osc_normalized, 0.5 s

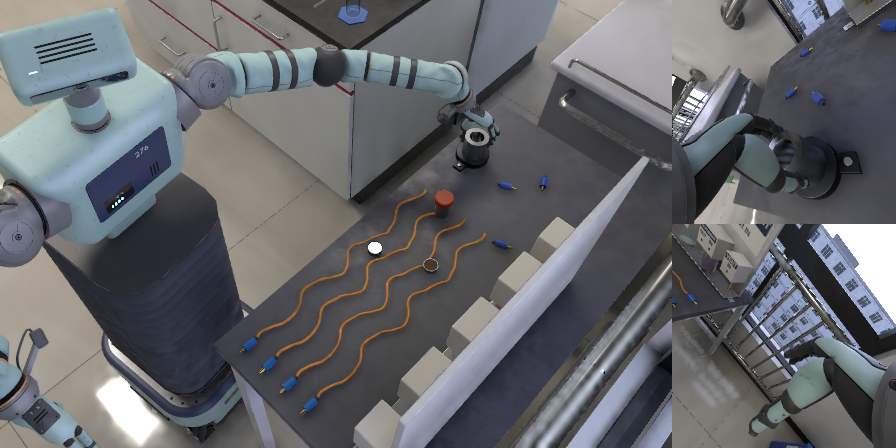R 395 -384 1080, 0 0 -100, 100 0 0, 81, tips 13 -10 103, 18 89 104, 3 90 105. L 501 712 862, 0 0 -100, -89 -46 0, 52, tips 13 -9 105, 20 -74 105, 5 -74 105. Base. Camera 866 -354 2042, -34 45 -83, 79 61 0

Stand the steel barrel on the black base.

[0.000, -0.002, -0.001, 0.000, 0.000, 0.000, -1.00, 0.000, 0.000, 0.000, 0.000, 0.000, 0.000, 0.000, 0.000, 0.000, -0.001, -0.001, -0.012, 0.000, 0.000, 0.000, -0.50, -0.017, 0.268, 0.070, 0.013, -0.152, 0.017, -0.004, -0.149, 0.029, 0.000, 0.000, 0.000]
